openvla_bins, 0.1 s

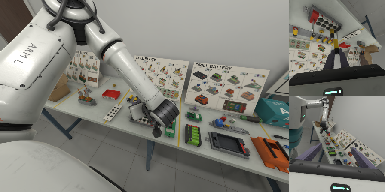R 426 156 86, -58 -34 74, 74 -60 31, 128. L -41 39 499, -37 -3 93, -88 32 -34, 20. Base. Head 27 40. Camera 514, 0 -77 -64

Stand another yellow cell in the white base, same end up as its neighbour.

128 128 128 128 128 128 255 128 135 134 128 127 129 0 128 128 128 128 128
